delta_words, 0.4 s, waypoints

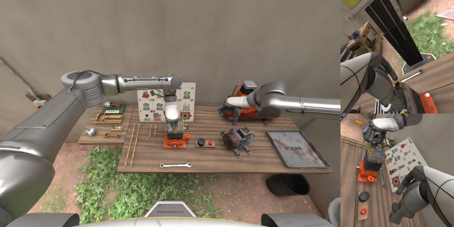R 294 504 414, 0 100 0, -79 0 61, 12, tips 16 31 122, 18 71 123, 7 47 80, -11 43 71. L -6 561 395, -1 100 0, -17 0 98, 13, tips 16 -30 122, 18 -72 123, 7 -47 79, -11 -43 70. Base. Head 0 49. Camera 781, 0 75 66, 100 0 0

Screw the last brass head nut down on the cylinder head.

R left 47 down 4 near 3 ccw 21 close 1t500501500m500500500r500500500 L left 23 up 30 away 2 ccw 14 open 1t500501500i500500500m499500501r500500501 B500500500
